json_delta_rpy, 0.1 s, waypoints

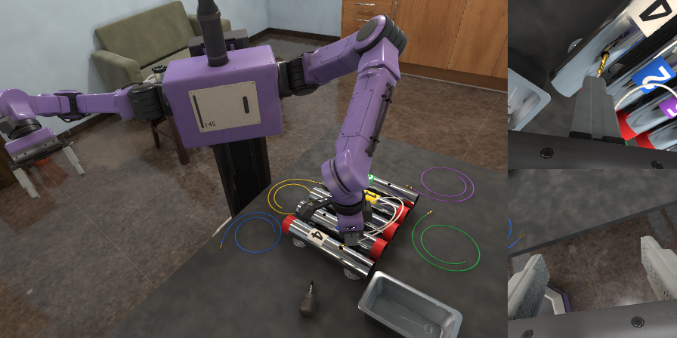R 411 -393 309, 58 40 -71, 57 -82 0, 94. L 549 260 116, 2 12 -99, -98 19 0, 0. Base. Camera 970 81 737, -76 -3 -65, 8 99 -13

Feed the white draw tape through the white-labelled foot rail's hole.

{"right": {"position": {"x": 0.0, "y": -0.2, "z": 0.1}, "rotation": {"roll": 0.2, "pitch": -0.2, "yaw": 0.5}}, "left": {"position": {"x": 0.2, "y": 0.1, "z": -0.1}, "rotation": {"roll": 0.0, "pitch": -0.1, "yaw": 0.1}}, "base": {"forward": 0.1, "left": 0.0, "turn_left": 0.0}}
